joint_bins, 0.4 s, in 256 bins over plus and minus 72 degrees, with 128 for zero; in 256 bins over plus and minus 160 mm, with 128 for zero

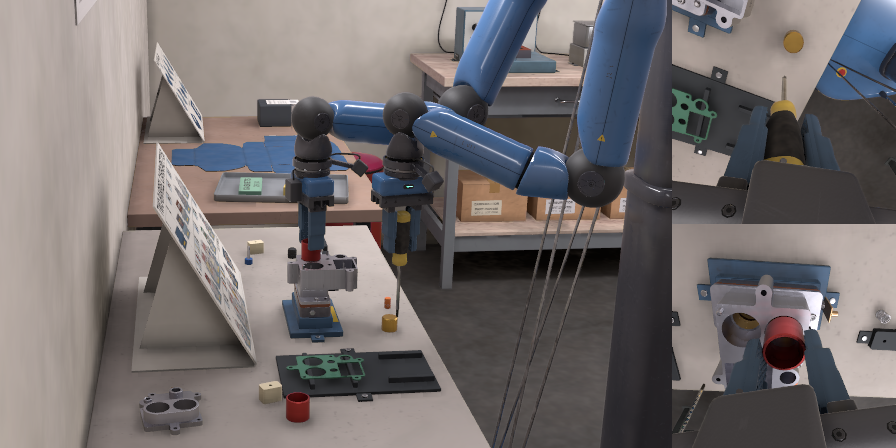R joints -21 20 79 0 -99 7, 527 -46 150, 0 0 -100, 25 -97 0, 35. L joints -25 -1 112 0 -110 -53, 388 72 178, 0 0 -100, -98 -20 0, 29. Torso joints 845. Base. Camera 749 1764 746, -14 -94 -30, -99 14 2

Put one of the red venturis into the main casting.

128 128 127 128 129 128 83 128 128 128 128 128 128 0 128 128 128 128
